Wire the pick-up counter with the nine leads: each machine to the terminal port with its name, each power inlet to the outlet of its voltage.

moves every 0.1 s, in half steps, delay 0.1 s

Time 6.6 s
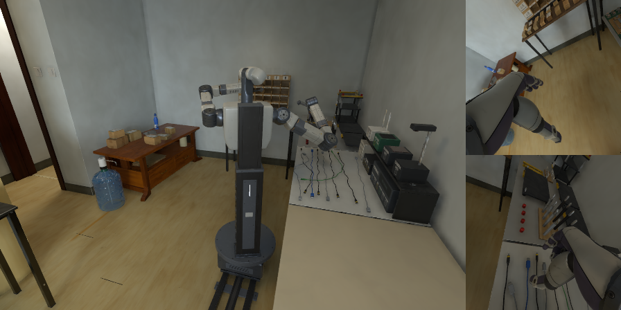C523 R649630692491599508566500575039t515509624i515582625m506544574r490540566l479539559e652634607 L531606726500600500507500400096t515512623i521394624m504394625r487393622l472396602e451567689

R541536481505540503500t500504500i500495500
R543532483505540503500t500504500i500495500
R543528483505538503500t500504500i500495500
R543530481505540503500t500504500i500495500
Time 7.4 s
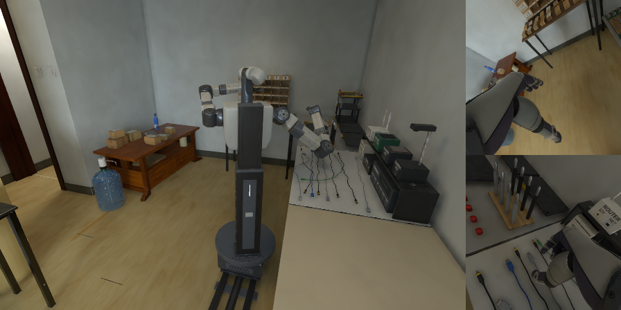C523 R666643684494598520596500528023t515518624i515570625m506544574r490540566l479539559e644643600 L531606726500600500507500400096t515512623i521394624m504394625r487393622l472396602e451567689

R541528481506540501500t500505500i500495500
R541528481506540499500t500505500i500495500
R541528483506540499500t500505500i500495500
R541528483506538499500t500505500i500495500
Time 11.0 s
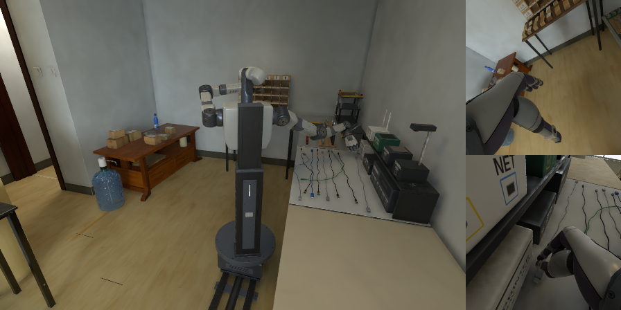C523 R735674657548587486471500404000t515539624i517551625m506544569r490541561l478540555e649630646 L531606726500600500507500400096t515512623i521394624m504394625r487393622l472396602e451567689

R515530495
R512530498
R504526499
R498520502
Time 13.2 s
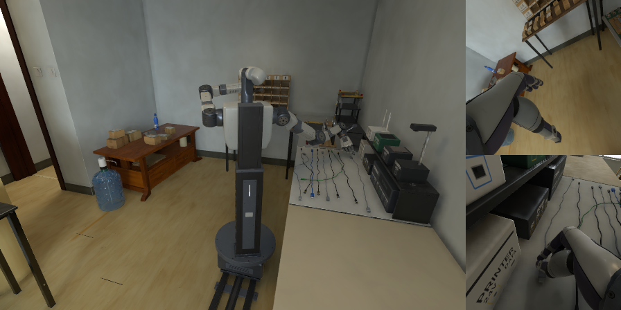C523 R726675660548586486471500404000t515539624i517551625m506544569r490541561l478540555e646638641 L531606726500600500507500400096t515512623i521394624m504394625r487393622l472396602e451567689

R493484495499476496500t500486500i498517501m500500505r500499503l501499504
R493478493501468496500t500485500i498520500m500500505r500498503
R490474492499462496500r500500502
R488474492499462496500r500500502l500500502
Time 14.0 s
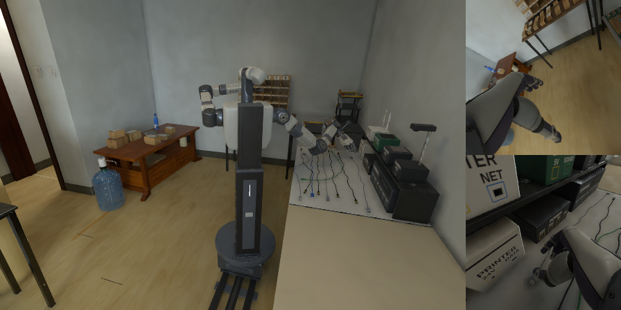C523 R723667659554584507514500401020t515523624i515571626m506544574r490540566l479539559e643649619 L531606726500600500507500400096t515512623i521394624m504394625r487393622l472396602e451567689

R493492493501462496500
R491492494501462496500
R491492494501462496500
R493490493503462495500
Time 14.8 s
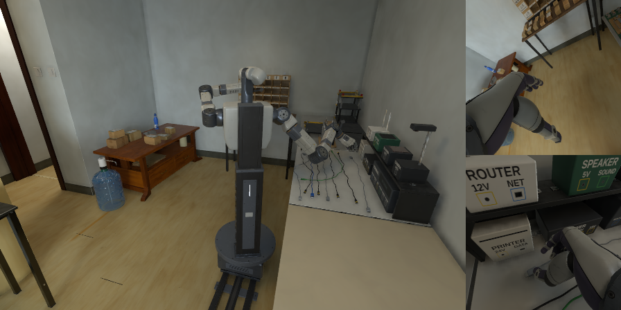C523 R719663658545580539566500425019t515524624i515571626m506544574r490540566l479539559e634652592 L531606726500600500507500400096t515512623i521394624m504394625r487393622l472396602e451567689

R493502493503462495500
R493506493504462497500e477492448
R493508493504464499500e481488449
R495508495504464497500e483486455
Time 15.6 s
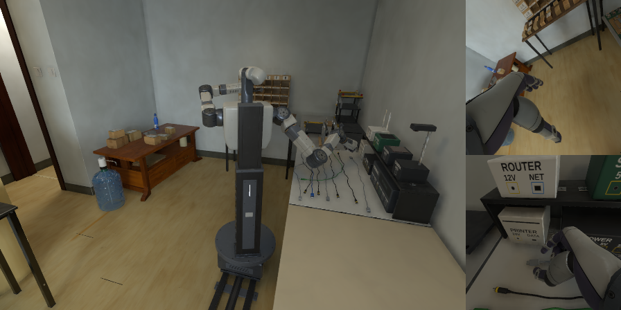C523 R716665656525577559592500461019t515524624i515571626m506544574r490540566l479539559e627649577 L531606726500600500507500400096t515512623i521394624m504394625r487393622l472396602e451567689

hold
hold
R507510503500494500500t501503500i501496499
R516520507500486500500t501516497i502483496m500500498r500501498l500500498
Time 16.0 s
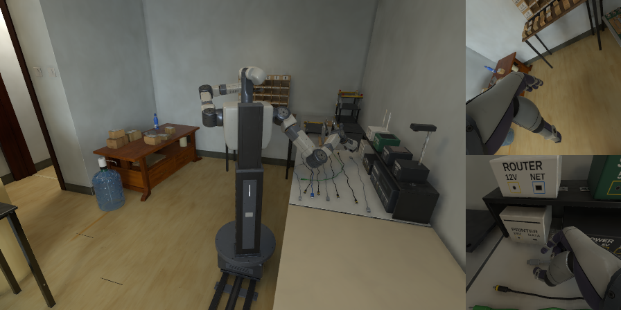C523 R716665656524577559593500462019t515524624i515571626m506544574r490540566l479539559e627650576 L531606726500600500507500400096t515512623i521394624m504394625r487393622l472396602e451567689

R526532509500478502500t501506499i501493499m500499500r500501500l501500500
R533540512500472502500t502518495i502483495m500500498r500501498l501500498
R535544511500470500500t499491502i498510502m500500501r500500502l500500501
R533542510502472500500m500500501l500500501e530468498
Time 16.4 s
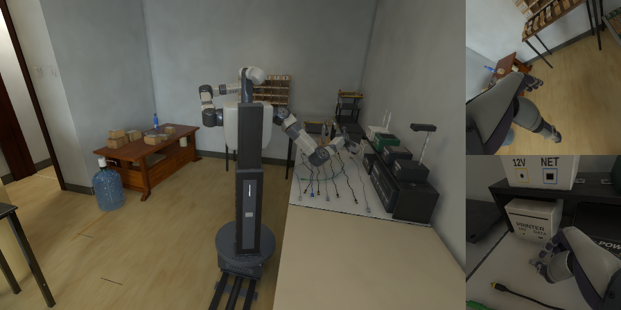C523 R721672659513577562598501478000t516538621i517555622m506544573r490541564l479539558e630647576 L531606726500600500507500400096t515512623i521394624m504394625r487393622l472396602e451567689

R522536506502482500500e522476499
R513530502500490500500t500495501
R504520501
R500514502
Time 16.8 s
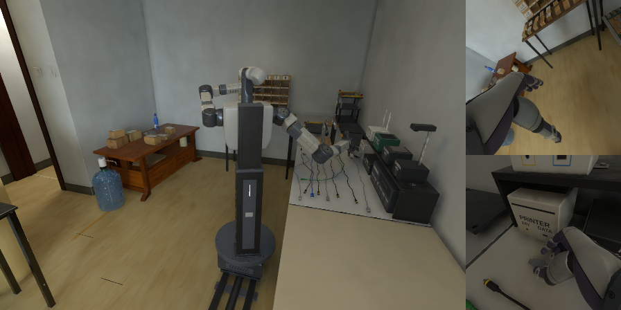C523 R725680660506577564600501490016t515525624i515569625m506543574r490540566l479539560e635642576 L531606726500600500507500400096t515512623i521394624m504394625r487393622l472396602e451567689

hold
hold
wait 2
R500504500
R500506500
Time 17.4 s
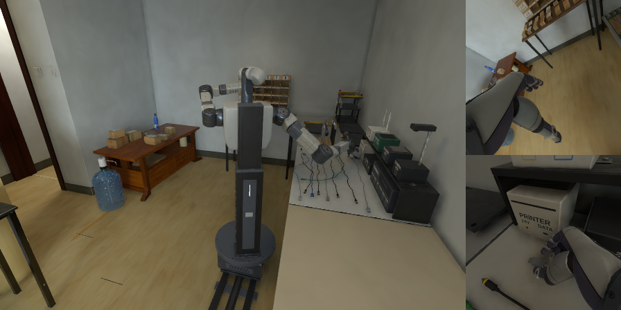C523 R725680660506577564600501490016t515525625i515570625m506543574r490540566l479539560e634642577 L531606726500600500507500400096t515512623i521394624m504394625r487393622l472396602e451567689

R500508500
R500508500
R500508500
R500508500
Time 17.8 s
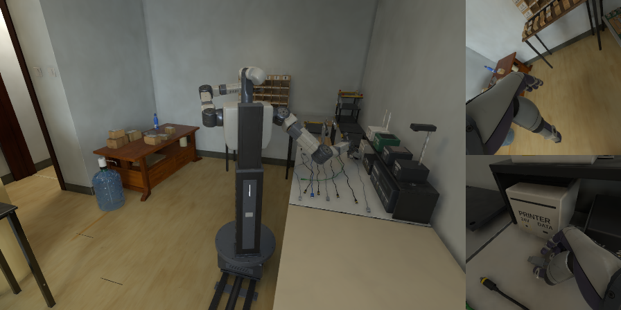C523 R725682660506577564599501490016t515525625i515570625m506543574r490540566l479539560e634643577 L531606726500600500507500400096t515512623i521394624m504394625r487393622l472396602e451567689

R500508500
R500508500
R500506500
R500500500
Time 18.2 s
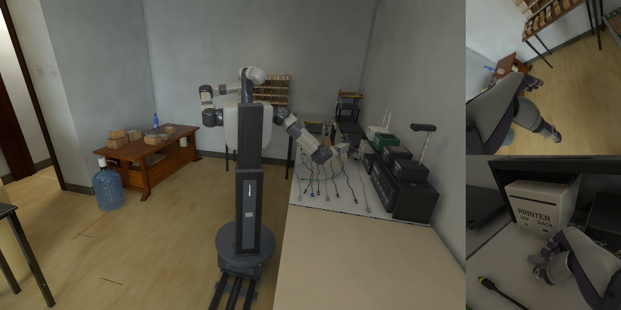C523 R725683660506577564600500490016t515525625i515570625m506543574r490540566l479539560e634643577 L531606726500600500507500400096t515512623i521394624m504394625r487393622l472396602e451567689

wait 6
Rt499507500i500495500
Ri501489500
Ri501489500
R500500498t500505500i500494500
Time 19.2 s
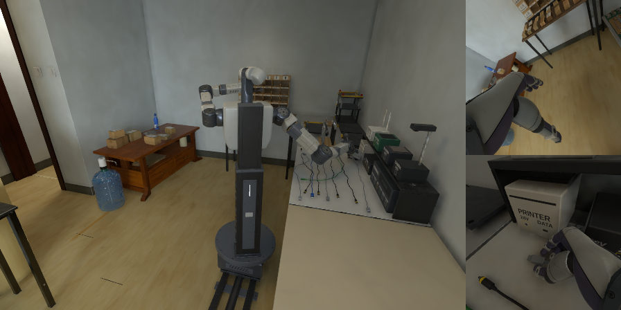C523 R725683660506577564599501490010t515529625i515565626m506543574r490540566l479539560e634643577 L531606726500600500507500400096t515512623i521394624m504394625r487393622l472396602e451567689

Rt500501500i500499500
Rt501515495i502486495m500500499r500500498l500500499
Rt503526489i505474488m500500497r500500497l501500497
Rt502519493i504481492
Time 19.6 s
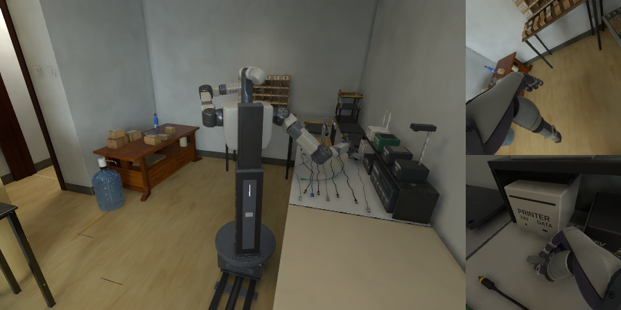C523 R725683660506577564599501490004t515532625i516560626m506543574r490540566l479539559e634643577 L531606726500600500507500400096t515512623i521394624m504394625r487393622l472396602e451567689

Rt501517494i503482493m500500497r500500497l501501497
R500496500m500500497r500500497
R500492500t502517494m500500497l500500498
R500484502m500500497r500500497l500500498
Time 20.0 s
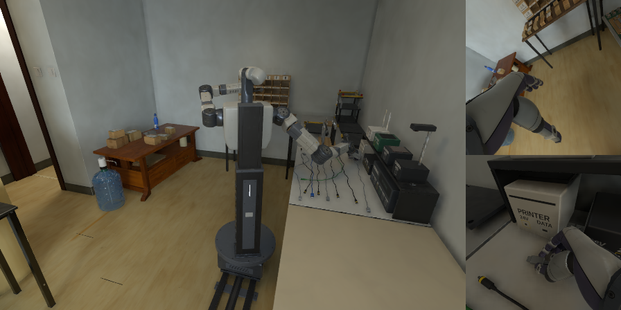C523 R725683660506577564599501490003t515533624i516559625m506544570r490540562l479540556e634643577 L531606726500600500507500400096t515512623i521394624m504394625r487393622l472396602e451567689

R500474502
R500466500m500500497r500501497l500501498
R500466498
R500476500m500500497r500501498l500501498
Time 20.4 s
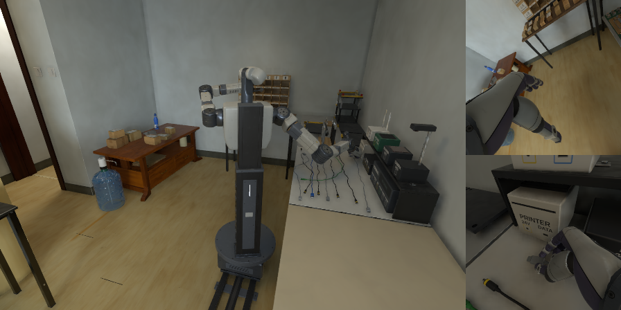C523 R725678660506577564599501490003t515533624i516559625m506544567r490540559l479540554e634642576 L531606726500600500507500400096t515512623i521394624m504394625r487393622l472396602e451567689

hold
hold
Rm500501498r500501499l500501499
hold
R500500500500504500500
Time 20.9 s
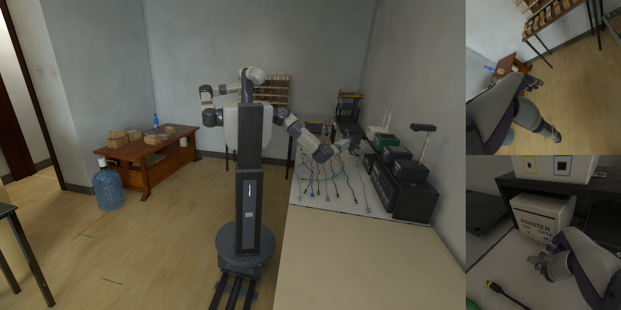C523 R725675660506577564599501490004t515533624i516559625m506544563r490542557l478542551e635641576 L531606726500600500507500400096t515512623i521394624m504394625r487393622l472396602e451567689

R498498500500510500500t503517494r499501499
R496496503500518500500
R496494503500528500500
R496494503500536500500
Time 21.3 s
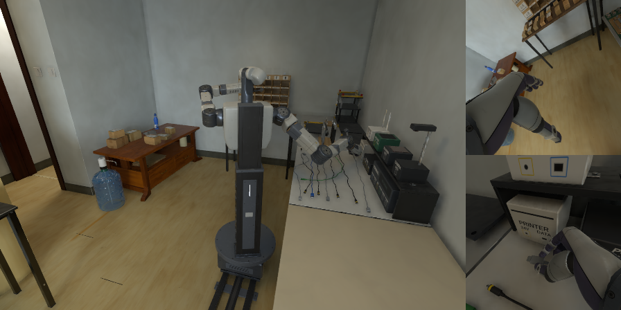C523 R724675660512577563598501481004t515533624i516559625m506545562r490543556l478542551e634644577 L531606726500600500507500400096t515512623i521394624m504394625r487393622l472396602e451567689

R496494503500540500500
R497492505500540500500t502519493i503481492e492532538
R497492505498538500500
R497492505498538500500t502518494i503482493
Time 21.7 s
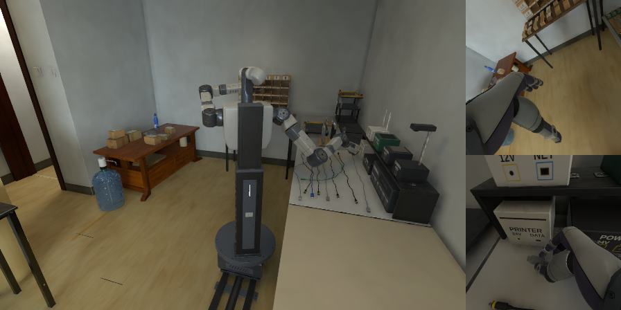C523 R724673660528577558589501455004t515533624i516559625m506545562r490543556l478542551e630652584 L531606726500600500507500400096t515512623i521394624m504394625r487393622l472396602e451567689

R497494505500538500500t502517494i503483493
R497494505500538500500t503521492i504479491
R497492507498538500500t503525490i505475489
R497492507498538500500t504529488i506472486e514506548
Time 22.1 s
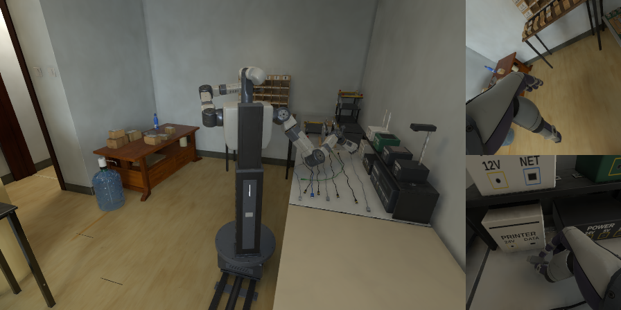C523 R724671661544577546572500430003t515533624i516559625m506545562r490543556l478542551e631657596 L531606726500600500507500400096t515512623i521394624m504394625r487393622l472396602e451567689

R497494507500538500500t503525490i504476489e514502548
R497496505500538500500t503523491i504477490
R497496505498538500500t502517494i503483493r500501499
R499498506498540500500
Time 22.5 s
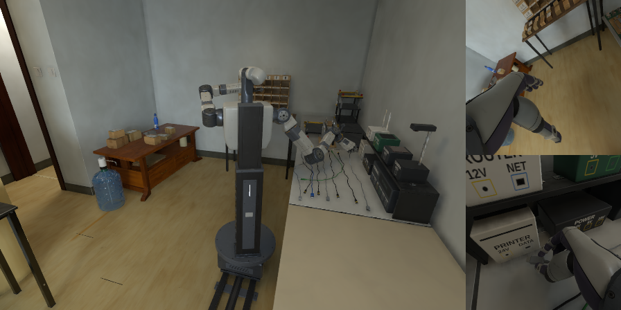C523 R724671661554577534553500415003t514533624i519559625m506545562r490543556l478542551e633657604 L531606726500600500507500400096t515512623i521394624m504394625r487393622l472396602e451567689

R500498508500538502500t504516495
R497500507500538502500
R497500507500538500500e518486556
R499500506500540500500
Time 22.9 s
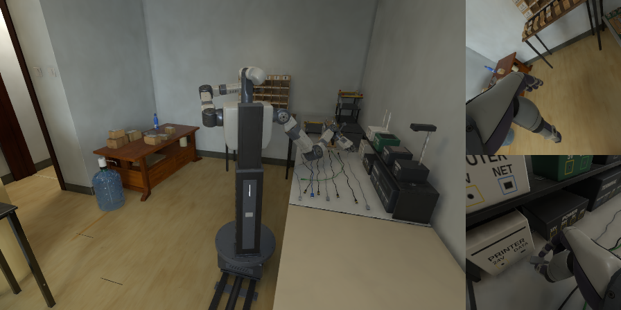C523 R724670662561577518528501404004t515533624i517559625m506545562r490543555l478542551e635657616 L531606726500600500507500400096t515512623i521394624m504394625r487393622l472396602e451567689

R501498506500540500500
R499500506500538502500
R499500506498538502500
R499500506498538500500
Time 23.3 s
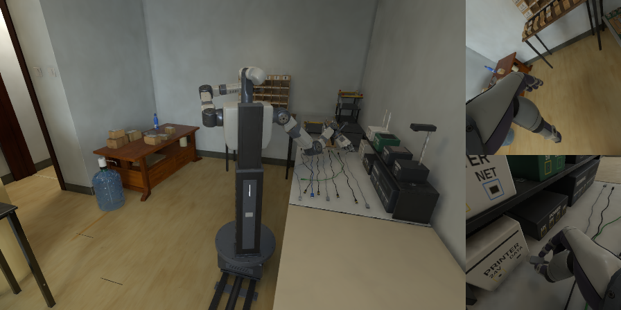C523 R724670662563577501501501400004t515532624i517559625m506545562r490543555l478542551e638653628 L531606726500600500507500400096t515512623i521394624m504394625r487393622l472396602e451567689

R501500506500540500500e505470573
R500504510500536500500t504518494e497472576
R499510516500530502500e493470575
R497518517500518500500e493480557
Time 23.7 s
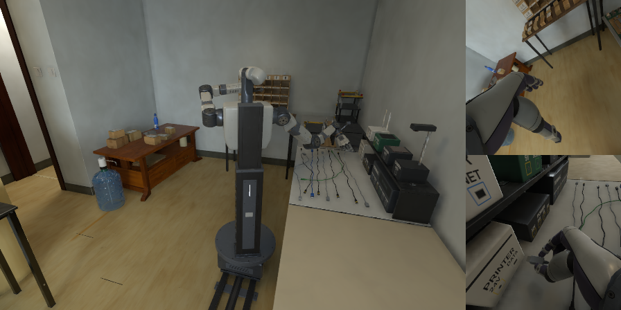C523 R724671663561577484475500403004t516532624i517559625m506545562r490543555l478542551e639647642 L531606726500600500507500400096t515512623i521394624m504394625r487393622l472396602e451567689

R499524515500508500500e491488537
R498522511e492496520
Re496500509
hold
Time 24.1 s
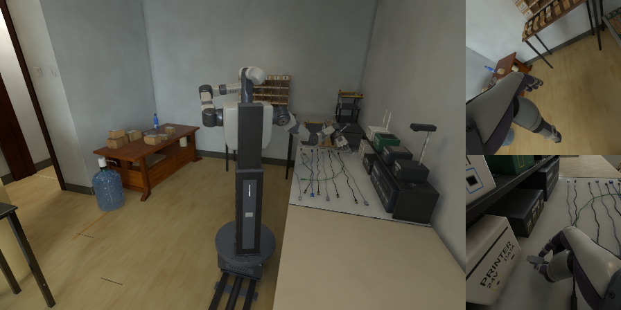C523 R724675666560578480469500405004t516532624i517559625m506545562r490543555l478542551e637644651 L531606726500600500507500400096t515512623i521394624m504394625r487393622l472396602e451567689

hold
hold
R511506496
R521510494500498500500
R531510490500496502500
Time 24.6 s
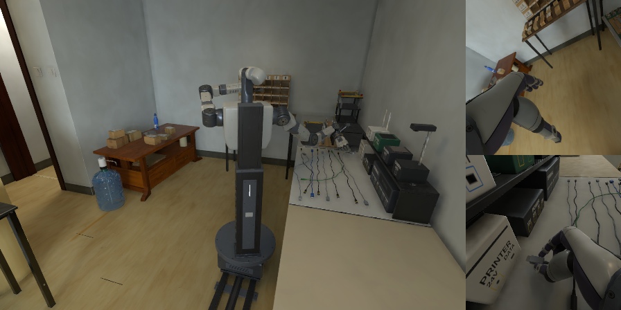C523 R724675666560578481469500405004t516532624i517559625m506545562r490543555l478542551e637644651 L531606726500600500507500400096t515512623i521394624m504394625r487393622l472396602e451567689

R533506489
R529502492
R519500494
R509500496
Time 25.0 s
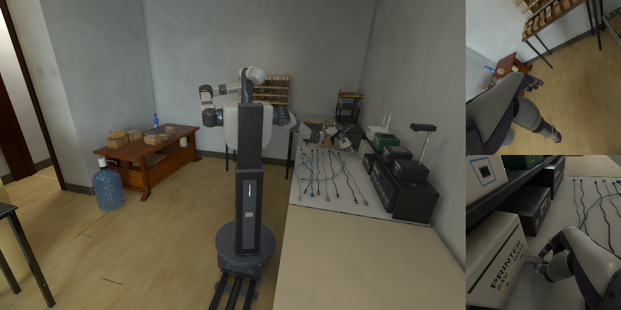C523 R730677664560578482471500404004t516532624i517559625m506545562r490543555l478542551e641639652 L531606726500600500507500400096t515512623i521394624m504394625r487393622l472396602e451567689

R504500499
hold
hold
hold
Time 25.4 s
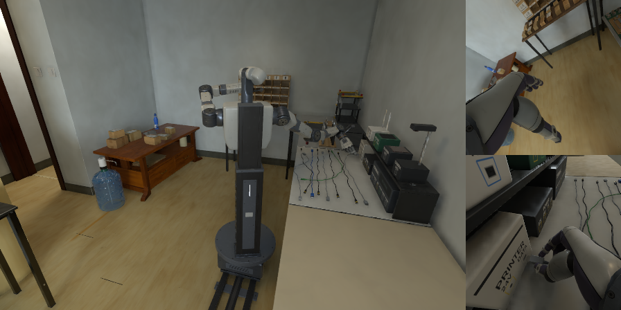C523 R732677664560578482471500404004t516532624i517559625m506545562r490543555l478542551e642637653 L531606726500600500507500400096t515512623i521394624m504394625r487393622l472396602e451567689

hold
R504500499
R506500499
R508500498500500498500
R508500498
R508500498
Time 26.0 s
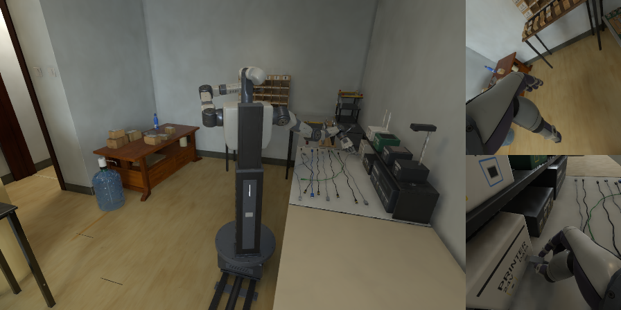C523 R733677663560578482471500404004t516532624i517559625m506545562r490543555l478542551e642636653 L531606726500600500507500400096t515512623i521394624m504394625r487393622l472396602e451567689

R506498499
Rt503520493i502482493
Rt504524491i503478490
Rt505527489i504474488
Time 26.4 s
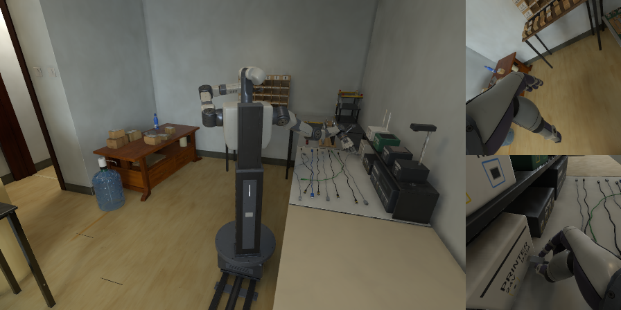C523 R734676663560578482471500404004t516533624i516559625m506545562r490543555l478542551e643635653 L531606726500600500507500400096t515512623i521394624m504394625r487393622l472396602e451567689

Rt506531486i506471485
Rt506534484i505467482
Rt506537481i507465479
R502502500i508465480
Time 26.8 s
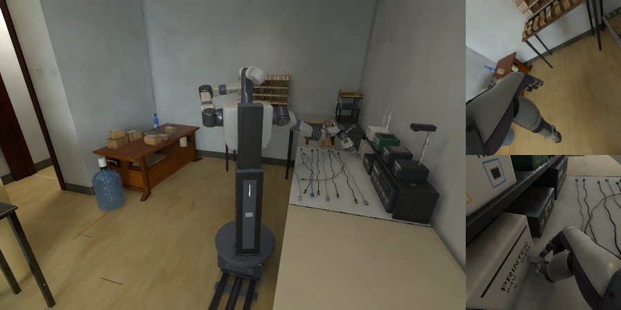C523 R734676663560578482471500404003t516533624i516559625m506545562r490543555l478542551e643635653 L531606726500600500507500400096t515512623i521394624m504394625r487393622l472396602e451567689

R504504499
R506504501
R510502500
R510502498
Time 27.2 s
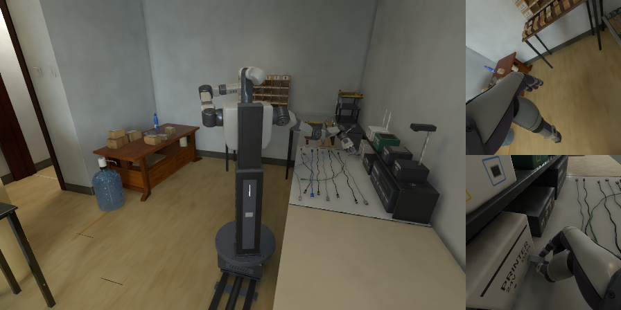C523 R734677663560578482471500404003t516534624i516559625m506545562r490543555l478542551e643634654 L531606726500600500507500400096t515512623i521394624m504394625r487393622l472396602e451567689

hold
hold
R512502500
R516502499
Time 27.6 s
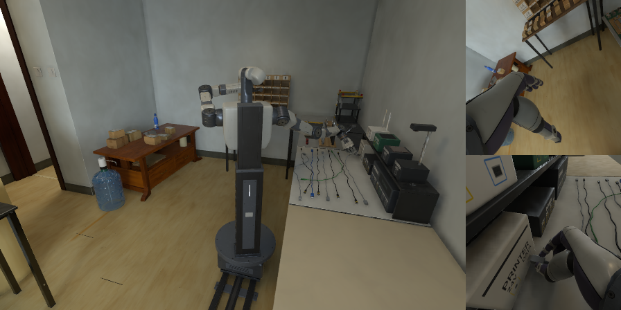C523 R734677663560578482471500404002t515534624i516559625m506545562r490543555l478542551e644633654 L531606726500600500507500400096t515512623i521394624m504394625r487393622l472396602e451567689

R518502500
R518504500
Rt507534482i508463479
hold
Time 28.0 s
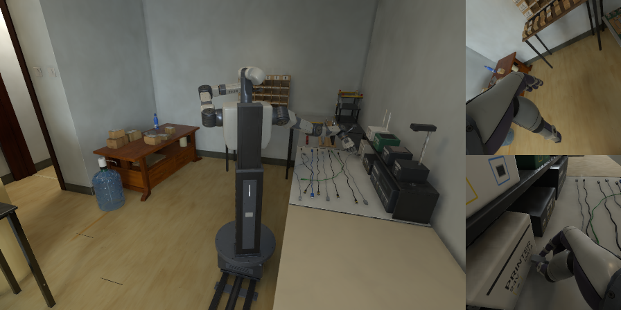C523 R735677663560578481470500405002t514536623i515561625m506545562r490543555l478542551e645627657 L531606726500600500507500400096t515512623i521394624m504394625r487393622l472396602e451567689

R514504497
Rt507532484
hold
R512506498
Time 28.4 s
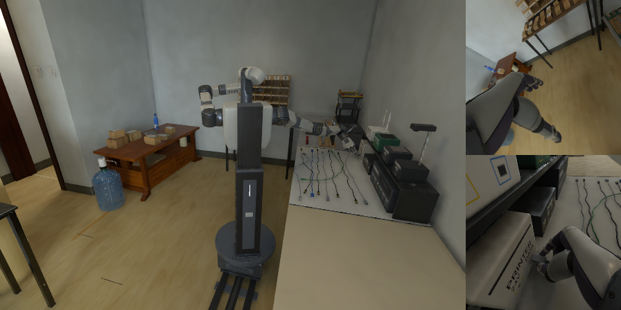C523 R736677664560578481470500405001t514536623i515561625m506545562r490543555l478542551e645627657 L531606726500600500507500400096t515512623i521394624m504394625r487393622l472396602e451567689

R512510498
R510508498
R510502498
R510498498
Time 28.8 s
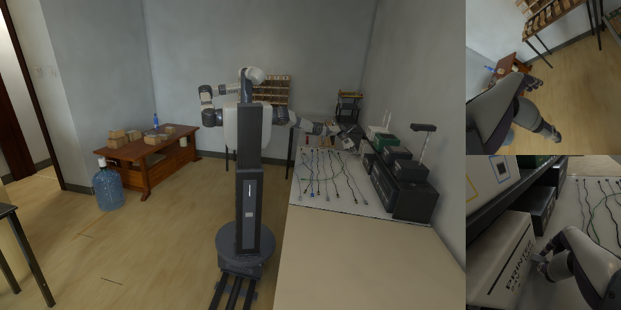C523 R736677663560578481470500405002t514536623i515561625m506545562r490543555l478542551e645627657 L531606726500600500507500400096t515512623i521394624m504394625r487393622l472396602e451567689

R512496498
hold
R508504498
R508510498
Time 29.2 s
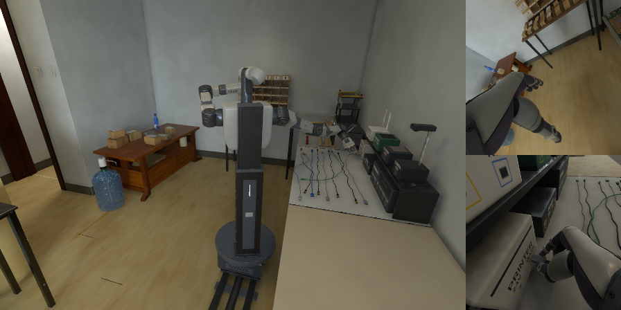C523 R736676663560578481470500404002t514536623i515561625m506545562r490543555l478542551e645628656 L531606726500600500507500400096t515512623i521394624m504394625r487393622l472396602e451567689

R508512498
hold
R508504500
R508500500
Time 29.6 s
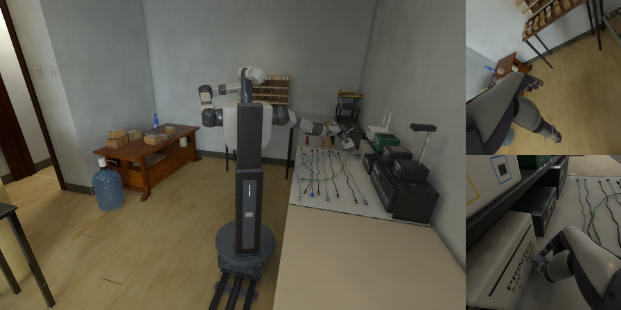C523 R736677663560578481470500404002t514536623i515561625m506545562r490543555l478542551e645627657 L531606726500600500507500400096t515512623i521394624m504394625r487393622l472396602e451567689

R508496498
R508498498
R508504498t508532484i509461478
R508506498
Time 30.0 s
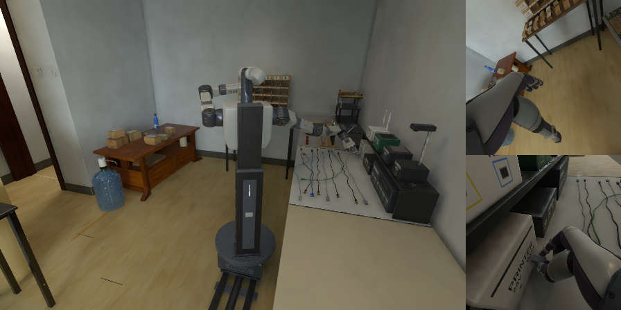C523 R736676663560578481470500404002t515536623i515561625m506545562r490543555l478542551e645628656 L531606726500600500507500400096t515512623i521394624m504394625r487393622l472396602e451567689

R508506500
hold
hold
hold
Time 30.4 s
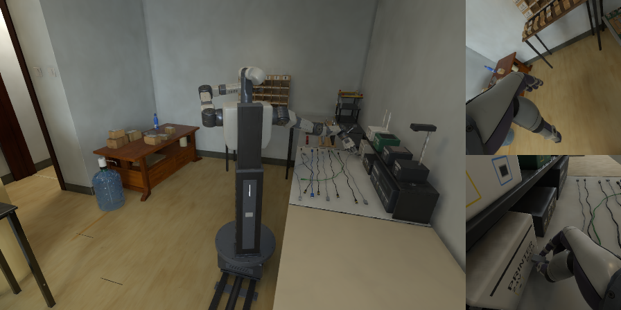C523 R736677663560578481470500404002t515536623i515561625m506545562r490543555l478542551e645626657 L531606726500600500507500400096t515512623i521394624m504394625r487393622l472396602e451567689

R510502498
R512502498
hold
hold
